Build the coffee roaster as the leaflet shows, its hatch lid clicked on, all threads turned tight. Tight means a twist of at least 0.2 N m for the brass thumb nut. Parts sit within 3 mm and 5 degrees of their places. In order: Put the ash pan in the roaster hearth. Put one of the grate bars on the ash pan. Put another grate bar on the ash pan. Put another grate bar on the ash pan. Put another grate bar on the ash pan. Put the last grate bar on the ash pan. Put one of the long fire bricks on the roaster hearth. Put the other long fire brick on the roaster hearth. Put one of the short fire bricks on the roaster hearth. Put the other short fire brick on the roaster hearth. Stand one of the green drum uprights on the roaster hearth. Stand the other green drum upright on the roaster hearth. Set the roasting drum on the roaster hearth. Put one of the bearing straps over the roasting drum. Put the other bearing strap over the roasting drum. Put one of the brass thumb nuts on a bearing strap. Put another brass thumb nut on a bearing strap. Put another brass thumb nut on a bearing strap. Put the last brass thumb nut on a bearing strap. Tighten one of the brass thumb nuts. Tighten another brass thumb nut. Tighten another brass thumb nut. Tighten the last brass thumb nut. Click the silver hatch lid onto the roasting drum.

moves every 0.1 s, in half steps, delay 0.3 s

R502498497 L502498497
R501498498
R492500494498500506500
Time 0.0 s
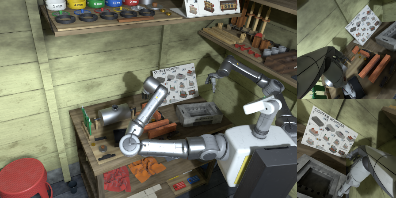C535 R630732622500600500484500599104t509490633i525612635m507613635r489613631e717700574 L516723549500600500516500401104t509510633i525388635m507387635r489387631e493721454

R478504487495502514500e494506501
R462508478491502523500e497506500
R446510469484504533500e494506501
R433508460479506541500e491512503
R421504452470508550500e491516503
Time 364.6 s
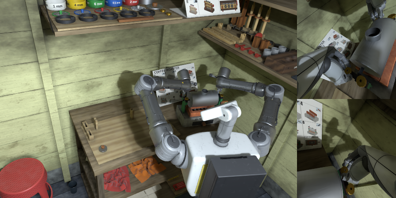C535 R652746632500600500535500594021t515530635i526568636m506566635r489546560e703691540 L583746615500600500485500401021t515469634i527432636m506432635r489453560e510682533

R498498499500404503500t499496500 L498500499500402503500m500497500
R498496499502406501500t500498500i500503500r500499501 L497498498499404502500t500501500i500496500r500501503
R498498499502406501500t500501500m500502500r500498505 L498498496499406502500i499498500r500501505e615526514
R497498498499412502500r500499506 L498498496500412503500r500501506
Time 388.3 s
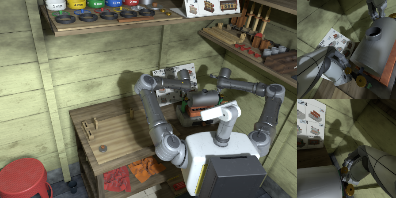C535 R652747632500600499529500596022t515529635i526568636m507567635r489547560e704690539 L582747615500600499487499401022t515469634i526432636m506431635r489453560e511680532

R497496498500404503500t500497500i500504500 L500498497500402503500m500498500e609506518
R497496498502408501500t500499500i500503500m500503500r500500501 L497498498499404502500t500501500i500499500
R496496499502408501500t500501500i500502500m500502500r500498505 L498498496499406502500t500499500i500498500m500499500r500501503
R497498498499418502500t500502500m500502500r500499505 L501500496499418502500t500499500r500501505e608536510
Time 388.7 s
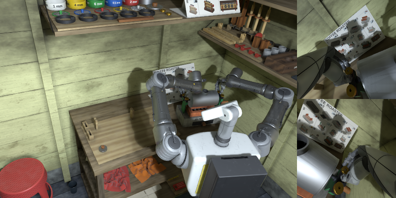C535 R652747632501600499457501591028t515526635i526572636m507570635r489547560e711692534 L583746615501600500559500419027t515472634i525430636m506429635r489453560e529678536

R495498497499454502500r500499506 L501500496499454502500i500498500r500502505
R493496495499484502500r500499506 L499498494500484503500r500502504
Ri500499500
Rr500498504 L496498495500500500500
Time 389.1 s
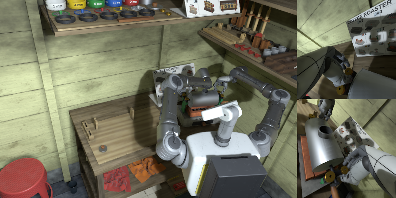C535 R652747633500600500417500556029t515528635i526573636m507573635r489546565e707697539 L583746615500600500593500462028t515472634i525428636m506428635r489454564e547683537

Lr500500501
hold
R500498497 L500500497
L500500497
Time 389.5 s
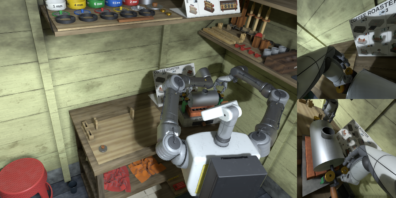C535 R652747632500600500416500554029t515528635i526573636m507573635r489543571e707698539 L583746615500600500593500464028t515472634i525427636m506428635r489456567e548683537

hold
hold
Rt500502500i500498500 Li500501500m501500500r500501503
Rt501505500i500495500m500497501 Lt500497500i500505500m501504500r500501504
Rt501506500i500493500m500496501 Lt501496500i500506500m500505500
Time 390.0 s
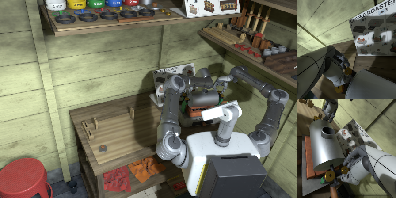C535 R652747632500600500416500554028t515528635i526573636m507573635r489543571e707698539 L583747615500600500593500464028t515472634i525427636m506428635r489456567e549683537

Rt500501500i500493500m500495500 Li500506500m500505500
Ri499498499m500494499 Lt501496500i500506500
Ri499499499m500494499 Lt500497499i500502499m500502499
Rm500495500 Lt501491498i499504498m500504498r500500498
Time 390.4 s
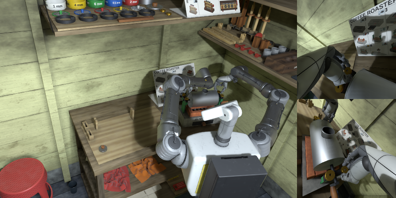C535 R652747632500600500416500554022t515531635i526567636m507569636r489543571e707698539 L583747615500600500593500463022t515470634i526432636m507431636r489457571e549683537

Rt501507498i500496499m500499499 Lt501485496i499505497m499506497r500500497
Rt501512497i499494499m500498498r500501498 Lt501485496i499506498r500500497
Rt501514497i499493499m500497498r500500497 Lt501485496i499507498m500506498r500500497
Rt501512497i499493498m500495498 Lt501486496r500500497
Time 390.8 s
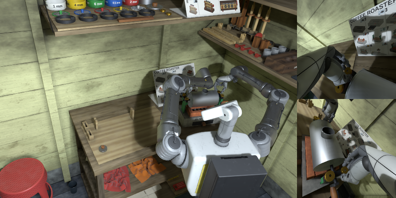C535 R652747632500600500416500554021t515529635i526567635m507566636r489543571e707698539 L583747615500600500593500463020t515469634i525433635m507433635r489457569e549683537

R500498497500526500500t501511497r500500497 L497498498500526500500t501486496r500500497
R500498497501564498500t501512497r500500497 L497498498500564500500t501486496r500500497
R496496495501586498500t501513497i499493498r500500497e516462477 L495498497501586498500t501486496r500499497e410476493
R495496497501592498500t501514497i498492498m499494498r500501497 L495498497501594498500t501486496r500499497
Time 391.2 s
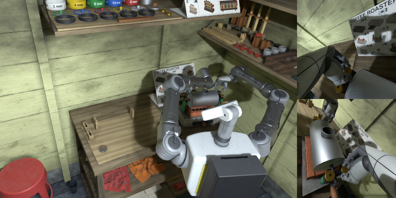C535 R652747632500600499418500557019t515531634i526566636m507566635r489543568e707698539 L583747615500600500592500461019t516468634i526434635m507433635r489457566e549683537

R497498498502594501500t501515496i498491497m499493497r500501497 L497498498500598500500t501486496
R497498498502598501500t501515496r500501497 L500498497498600499500t501486496m499507497r500499498e403508489
R497498498501600498500t501515496m500494497r500501497 L500498497500602497500t501486496
R497498498501602498500t501515495 L498498496500606497500t501487496r500499499e419524487
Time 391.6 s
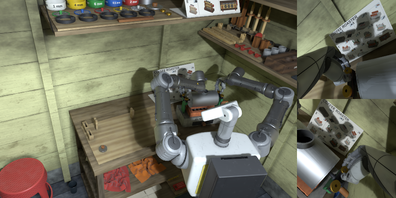C535 R652747632500600499476501597018t515532635i526566636m507566635r489544564e710690534 L583747615499600500542500409019t516468634i526434635m507433635r489456562e525678535

R495496497501590498500t501515496r500501498 L495498497501592496500t501487496r500498499
R497496498501552496500t501515496r500501499 L498496499502552497500t501487496
Rt501516496 L501496498501518498500t501487496
Rt501516496 L502496497t501486496m500506498
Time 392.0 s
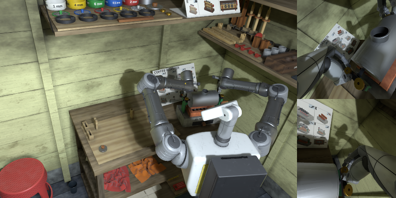C535 R652747632499600500546501589018t515531634i526566635m507565635r489545561e701688540 L583747615499600500471499404019t516468634i526434635m506433635r489454561e508681532

R500496497500500500500t501516496 Lt501486496
Rt501512497i499494498m500496498 Lt500489498i499505499m500505499
R495496497500496500500t500504499i500498499m500499499 L497498498501496498500t500497499i500502499m500502499
R497496498500486500500t500499500i500501500m500501500 L498498496500486500500t500501500i500499500m500500499
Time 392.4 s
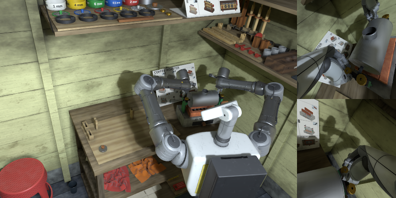C535 R652747632500600500553500585018t515531635i526566635m507565635r489546560e698688542 L583747615499600500463500407019t516468634i526434635m506433635r489453560e507682532

R498498499500454500500e529504483 L498498496498452499500m500499500
R500498497500420500500t500499500i500501500m500501500 L500498497500418500500i500499500m500499500e558482511
R503498495500402500500i500501500m500501500 L502498497502400501500t500501500i500499500m500499500
R503498495499398502500t500497500i500503500m500503500 L502498497502398501500t500502500i500497500m500498500e597490519
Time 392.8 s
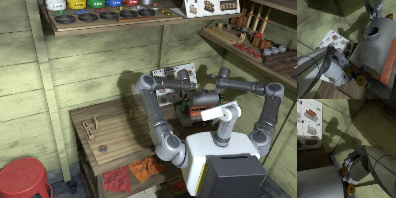C535 R652747632500600500545500589021t515529635i526567635m507566635r489546560e699688541 L583747615500600500472500404021t515470634i526433635m507432635r489453560e508682532

R500498497500404503500t499496500i500504500m500505500 L498498499499402502500t500502500m500498500
R498496499502408501500t500497500i500504500m500504500 L497498498499406502500t500501500i500498500m500498499
R496496499502408501500t500500499r500499503 L498498496500406503500i500498500m500498500r500501503e612524515
R497498498499408502500t500502500r500499506e472550534 L498498496500406503500i500498500r500503506
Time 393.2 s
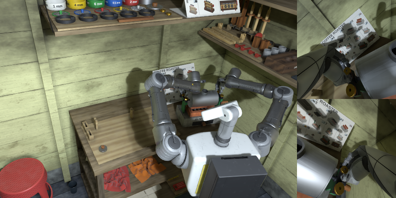C535 R652747632501600499467501594027t515527635i526570636m507570635r489546560e711690534 L583747615501600500551499414026t515471634i526430635m507429635r489453560e527678535

R498498496499432502500 L501498496499432502500r500503507
R498500496500468503500m500501500r500499506 L501500496499470502500r500501505
Rt500501500r500499505 Lr500500504
R495494494r500499504 Lr500500503
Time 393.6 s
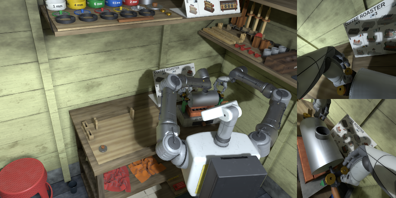C535 R652747632501600500418500557029t515527634i526573636m507572635r489545565e708698538 L583747615501600500592499460028t515472634i526428635m507427635r489456565e547683537

Rr500499503 Lr500501503
hold
Rt501503500i499497500m500499501 Lt500499500i500502500m500502500
Rt501506500i499494500m500496501 Lt501496500i500505500m500505500r500500501
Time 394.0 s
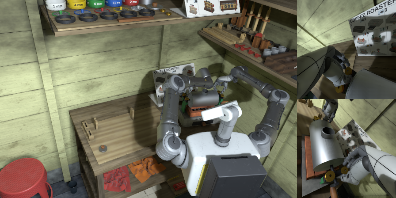C535 R652746632500600501416500554029t515528635i526573636m507573635r489544571e707698539 L583747615500600500593500463028t515472634i526427635m507427635r489456570e548683537

hold
Rt500500499i500494500m500494500 Li500505500m500505500
Rt500499499i500499499m500494499 Lt500501500i500505500m500500499
Rm500494499 Lt500498499i499502499m500502499
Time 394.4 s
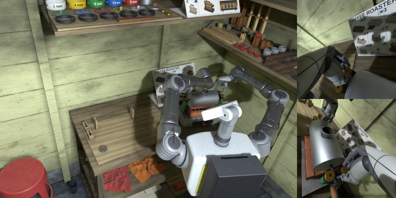C535 R652747632500600500416500555022t515531635i525569636m507570636r489543571e707698539 L583747615500600500593500463022t515469634i526431636m507431636r489457571e548683537

Rt500502500i500498500m500499500 Lt501491498i499503499m500504498r500500498
Rt501508499i500495500m500498499r500500499 Lt501486497i499504498m500506498r500500497
Rt501513497i499493499m500496498r500500497 Lt501490498i499503499m500504499r500500497
Rt501510498i499494498 Lt501491498i499504499m500505499r500500497
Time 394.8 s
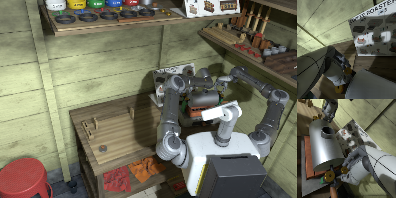C535 R652747632500600500416500555022t515529634i525567635m507566636r489543571e707698539 L583747615500600500593500463021t515470634i526433635m507432635r489457571e548683537

R498498496498510499500t501510498i499494498r500500497 L497498498500508500500t500491498r500500497
R500498497498544499500t501510498r500500497 L497498498500542500500t500491498m500505498r500500497
R500498497500576500500t501511497i499494498r500500497 L495498497501576498500t500491498r500500497e423470495
R496496495501588498500t501512497i499493498m499495498r500500497 L495498494501592498500t501489497i499505498m500505498r500499497
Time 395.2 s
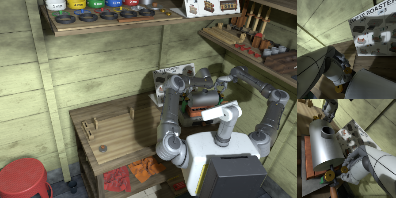C535 R652747632500600500418500557019t515530634i526566636m507566635r489543568e708698538 L583747615500600500592500461019t515468634i525433635m507432635r489457567e548683537

R496498495501592498500t501514496i499492497m499494497r500501497 L496498495500596500500t501487496i499506498m500506498r500499497
R497498498502596501500t501514496r500501497 L498498499498598499500t501486496r500499497
R497498498502600501500t501514496r500501497 L498498499500602497500t501487496e404514487
R497498498501602498500t501514496m500494498 L498498496500604497500t501487496r500499498
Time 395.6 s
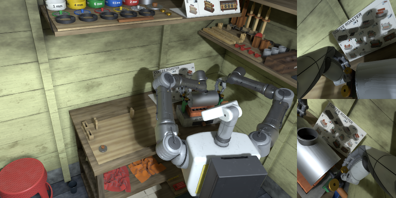C535 R652747632501600499466501594019t515531634i526566636m507566635r489544565e711692535 L583747615499600500551500414019t516468634i525433635m507433635r489456563e528677535

R495496497501600498500t501514496i498492498r500501498 L498498496500604497500t501487496m499507497
R497496498502572497500t501514496e443494533 L497498498502574497500t501487497r499498499e456522494
R497496498502532497500t501514496r500502499 L497496498502532497500t500487497
Rt501514496 Lt500487497m500506498
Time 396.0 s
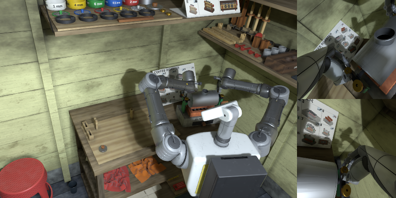C535 R652747632499600499531501595018t515531634i526566635m507565635r489545562e706690538 L583747615498600499486499401019t516468634i525433635m507432635r489455561e514679533

Rt501514496 Lt500487496
Rt501514496m500495498 Lt500487496
Rt501514496 Lt500487496m500507497
Rt501514496 Lt500487496
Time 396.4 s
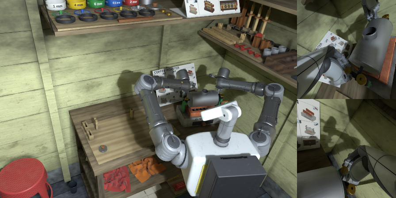C535 R652747632500600500552500586018t515531634i526566636m507565635r489547560e699689541 L583747615499600500463500407019t516468634i525433635m506433635r488453560e507681532

Rt501514496 L498494496t500487496
Rt501514496 L498494496t500487496
Rt501515496 Lt500487496
Rt501515496 Lt500487496
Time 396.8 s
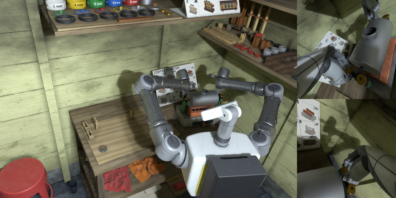C535 R652747632500600500551500586018t515531634i526566636m507565635r489547560e699689542 L583747615500600500464500407019t516468634i525433635m507433635r488453560e507681531

Rt501515496 Lt500487496
Rt501510498i499494498m499497499 Lt500491498i500504499m500505498
R500496497500496500500t500503500i500498500m500499500 L498494496500496500500t500497500i500501500m500501500
R500498497500484500500t500499500i500501500m500501500 L498496496500482500500t500501500i500499500m500499500
R500498497499450502500 L498496496500448500500
R500498497499418502500i500501500m500502500 L500498497500416500500t500501499m500500499
R502498497500402500500t500499500i500501500e547510472 L502500497500400500500i500499500m500500499e582486518
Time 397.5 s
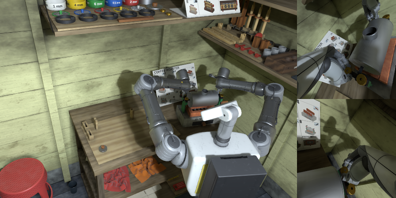C535 R652747632500600500550500586019t515530634i526566636m507565635r489547560e699689541 L583747615500600500465500406020t515468634i526432635m507432635r488453560e507681531

R502500497500400500500t499497500i500503500m500504500 L500498497502398501500t500502500i500498500m500498500
R500498497500402503500t499496500i499504500 L497500498500400503500i499497500m500498500e607500518
R498496499500404503500t500498499i499503499 L497500498499402502500i500498500
R497496500502406501500i500503500m500503500r500499503 L498500496499402502500
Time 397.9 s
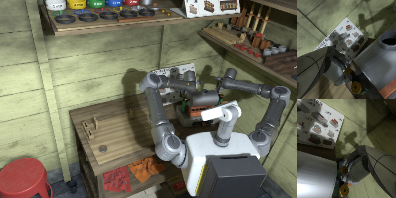C535 R652747632501600499500501600023t515529634i526568636m507567635r489547561e708691536 L583746615501600500518500402023t515470633i526431636m507430635r488453560e517678533

R497498498500410503500t500502500m500503500r500498506 L498502496499408502500
R495496497500440503500t500502501i500501500r500497507 L499502494499440502500
R493496495499476502500r500498507 L499500494499476502500
Le523506499
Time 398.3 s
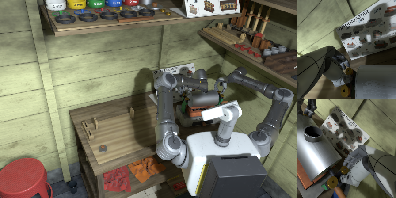C535 R652747632501600500434501575029t515526634i525572636m507571635r489546561e710694536 L583746615501600500580499440027t515471634i525428636m507429635r488453560e538679537

Rt500501500r500500503 Li500499500m500499500r500501502
R500498497500500500500
hold
Lr500501504
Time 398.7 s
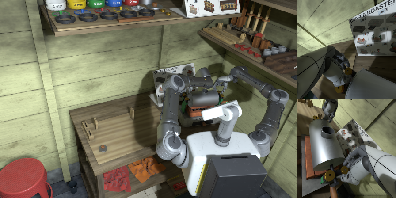C535 R652747632500600500416500555029t515528635i525573636m507573635r489543570e707698539 L583746615500600500593500463027t515472634i526428636m507429635r488453560e548682537

R498496496
hold
R498496496
Rt501503500i500497500m500498500 Lt500499500i500503500m500502500r501502506
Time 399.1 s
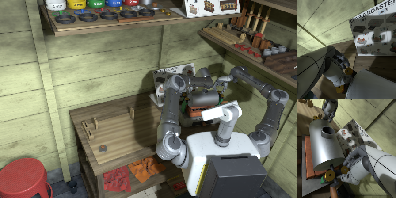C535 R652747632500600500416500555029t515528635i525573636m507573635r489544571e707698539 L583747615500600500593500463028t515472634i526427636m507428635r488454563e548682537

Rt501506500i500495500m500495500 Lt501496500i500506500m500505500
Ri500495500
Rt500500499i500494500m500495500 Lt500499500i500506500m500505500
Ri500499500m500495500 Lt500502500i500501500m500505500
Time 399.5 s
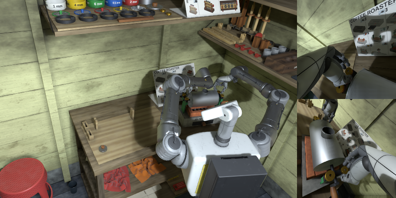C535 R652747632500600500416500555026t515529635i525571636m507572635r489544571e707698539 L583746615500600500593500463027t515471634i526429636m507429635r489456568e548682537

Rm500495500 Lm500505500
Rt501508499i500497499m500499499 Lt500499500i499503499m500501500
Rt502514497i499494498m500498498r500500498 Lt501492499i499505499m500501499r500499499
Rt501512498i499495499m500499499r500500497 Lt501490498i499506498m500502498r500500497
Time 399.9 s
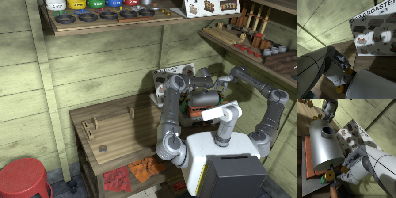C535 R652747632500600500416500555022t515529634i526568636m507566636r489544571e707698539 L583747615500600500593500463022t515472634i526433636m507434636r489457571e548682537

Rt501511497m499497498 Lt501492498
R498496496500508500500t501511497i499494498m499496498r500500497 L498498496500508500500t501492498i499506498m500504498r500500497
R500496497501542498500t501511497r500500497 L497498498500544500500t501491498i499507498r500500497
R498496496501576498500t501511498e519466479 L497496498500578500500t501490498r500500497
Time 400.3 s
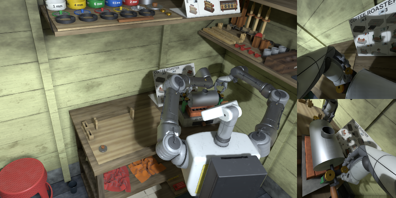C535 R652747632500600500416500555020t515532634i525567636m507567635r489544568e707698539 L583747615500600500593500463020t515470634i526434636m507434635r489457569e548682537

R496496495500590500500t501512497r500501497 L496496495501592498500t501489498r500500497
R495498497502592501500t501514497i499493498m500496499r500501497 L496498495501594498500t501488497i499508498m500505498r500499497
R497498498503594500500t501515496i499492498m500495498r500501497 L498498496501598498500t501487496i499509497r500499497e402502487
R497498498501598498500t501515496r500501497e462486523 L500498497500602497500t501487496r500499497
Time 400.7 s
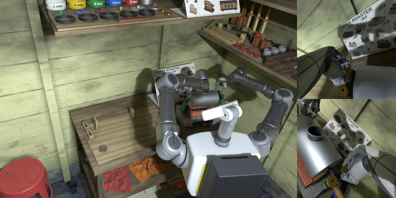C535 R652747632500600499450501587019t515532634i526567635m506567635r489544565e711692534 L583747615499600500566500424019t515469634i526434636m507435635r490457565e533678536

R496498499500602500500t501515496 L500498497498604499500t501488497i498510497
R496498499501600498500t501515496i498492497r500501498 L497498498500604497500t501488497r500499498e431526491
R498496499501572498500t501515496r500501499 L497498498502574497500t501488497
R500496497501532498500t501515496 L497498498502532497500t501488497r499498499
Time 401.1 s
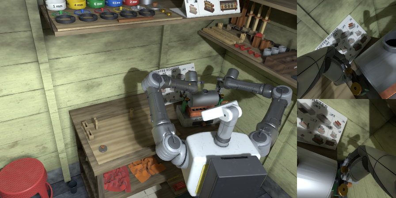C535 R652747632500600499511501599018t516532634i526567636m506566635r489545562e708689536 L583747615499600499506499400018t515468634i526434636m507435635r489456562e517678533

Rt501515496i499492498 Lt501488497
Rt501515496 Lt501488497
Rt500511497i499494498m500498499 Lt501488497
R497496498498498499500t500506499i499497499m500499500 L498498496500498500500t500494498i499505498m500502499
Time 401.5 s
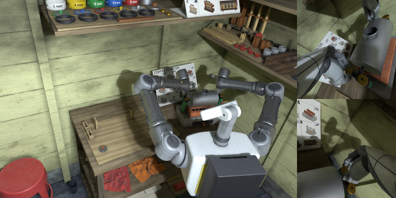C535 R652747632499600501551500586018t515532634i525567635m506566635r489546560e699688541 L583747615500600500463500407018t515468634i526434636m507435635r489454560e507681532

R497496498498494499500t500501500i499500500m500499500 L498498496500494500500t500499500i500501500m500501500
R497496498500472500500t500499500m500501500 L498498496500470500500t500501500i500499500m500499500
R498496496500434500500i500501500e538504477 L498500496500432500500i500499500
R501498496500410500500t500500499m500501500 L501500496500408500500t500501500i500499500m500499500e572484516
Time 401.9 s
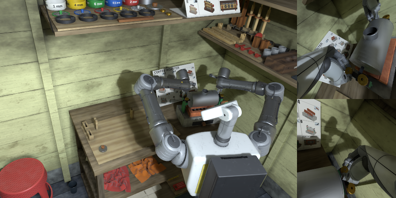C535 R652747632500600500549500587020t515531635i525568636m506567635r489546560e699688541 L583747615500600500465500406019t515469634i526433636m507435635r488453560e507681532

R502498497502402501500t500500499i501502500m500501500 L502498497500400500500i500499500
R502498497500404503500t499497500i500504500m500504500 L501498498499400502500t499503500i500497500m500498499
R500498497499406502500t499496500 L500498497499404502500m500498499e609504518
R498498499500408500500t500498500 L498498496500404503500t500501500
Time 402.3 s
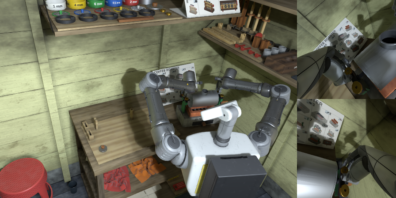C535 R652747632501600499492501600023t515530634i525569636m506568635r489546560e709689535 L583747615501600500525500403023t515471634i526431636m507432635r488453560e519678534

R496496499502408501500m500502500r500498505 L497498498500404503500i500497500m500497500r501502504
R497498498500418503500t500501500r500499506 L498500496500416503500t500499500r500501506
R498498496499452504500t500501500r500500507 L499500494500452503500r500501506
R496498495t500501500r500499506 L499498494499484502500r500501506
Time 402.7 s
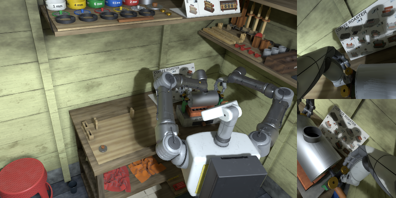C535 R652747632501600500430501571029t515527634i525573636m506572635r489546561e709694536 L583746615501600500583499444027t515472634i526428636m507430635r489454561e541680537

Rr500499505 Li499500499r500501505
Rr500498503 Lm500499500r500501504
Lm500499501r500501502
hold
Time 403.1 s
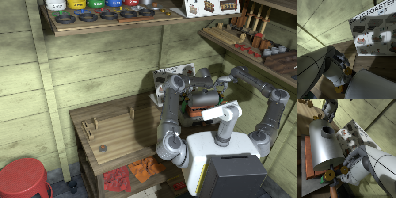C535 R652747632499600500416499555029t515528634i525573636m506572635r489544570e707697538 L583747615500600500593500463028t515472634i526427636m507428635r489456569e548683537

L498502499
Rr500500501
hold
R498496496
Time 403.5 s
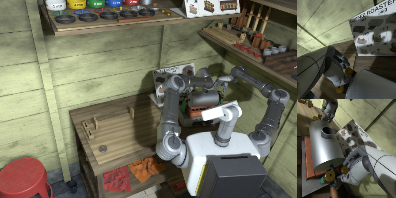C535 R652747632499600500416499555029t515528634i525573636m506572635r489543571e707697539 L583747615500600500593500463029t515472634i525427635m507427636r489457571e548683537

L498498499
Ri501498499 Li500499500m499501499
Rt501504500i501495499m500497500 Lt501496500i500503500m499505499
Rt501505500i500495500m500496500 Lm500505500
Lt501496500
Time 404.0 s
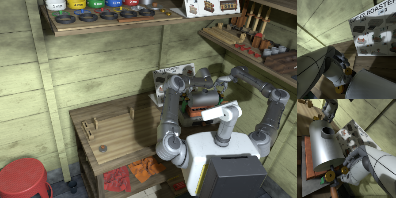C535 R652747632499600500416499555029t515528634i525572636m506572635r489543572e707697539 L583747615500600500593500463029t515472634i525427635m507427635r489457571e549684537

Rt500499500i500496500m500496500 Lt500502500i500504500m500504500
Ri500501500m500496501 Lm500505500
Li500504500m500501500
Rt500504500i500498500m500501500 Li500504500m500499500
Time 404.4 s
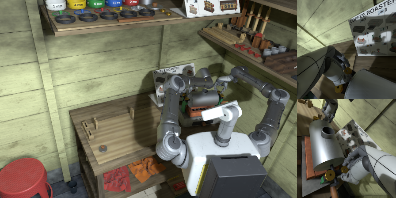C535 R652747632499600500416499555022t515530634i526568636m506569635r489543572e707697539 L583747615500600500593500463023t515470634i525430635m507432635r489457571e549684537

Rt501510498i499495499m500499498r500500498
Rt501510498r500500497 Lt500498500i500499500m500501500
Rt501507498m500497499 Lt501494499i500501499m500504499r500500499
Rt501508498i500496499m500497499r500500497 Lt501492499i499502499m500505499r500500497
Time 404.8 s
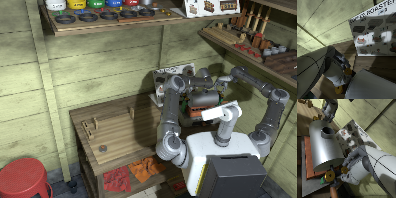C535 R652747632499600500416499555021t515530634i526567636m506568635r489543571e707697539 L583747615500600500593500463023t515472634i526434635m507433635r489457571e549684537

Rt501509498i500495499m500496499r500500497 Lt500494499
R498496499500528497500t501510497m500496498r500500497 L498498496500530500500t500493498i499504499m500504498r500500497e475486497
R498496499500566497500t501510497i499494498m500495498r500501497 L498498496500572500500t500492498i500505499m500505498r500500497
R496496495501586498500t501511497r500501497 L496498495501594498500t500490498m500505498r500500497
R496496495503590500500t501513497i498494498m500495498r500501497e504466488 L496498495501598498500t501489498i499506499m499506498r500499497e398486490
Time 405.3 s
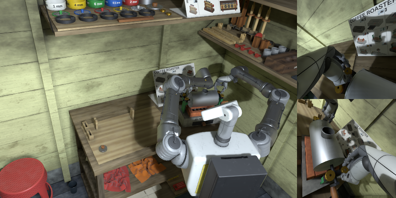C535 R652747632500600500418500557020t515531634i526566636m507567635r489543567e708695538 L583747615500600500592500460020t515470634i525433635m507434636r489457568e546682537

R498498496502592501500t501515496i498493498m500494498r500501497 L497498498500600497500t501487497i499507498m499507497r500499497
R498498496502596501500t501515496r500501497 L498498496500604497500t501488496r500499497
R497496498500598500500t501514497r500501498 L498498496500606497500t500488496i499508497r500499497e410520486
R497496498501598498500t501514497r500501499 L498498496500608497500t500488496
